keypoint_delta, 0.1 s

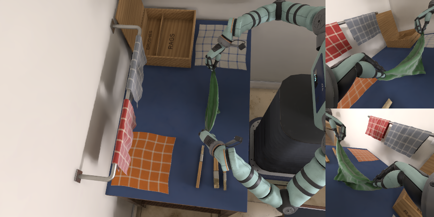R 116 1210 689, -5 89 -45, -93 -20 -30, 0, tips 14 35 105, 19 42 106, 3 38 105. L 75 1208 382, 7 89 46, 83 21 -52, 0, tips 12 -38 105, 18 -43 106, 2 -39 106. Base. Camera 1364, -8 92 38, 100 9 0

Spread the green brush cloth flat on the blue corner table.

R501518494498503509498503509t501520492i497487494m501495497 L499520499502501498502502498t503481492i498516493m502507496 B500500500
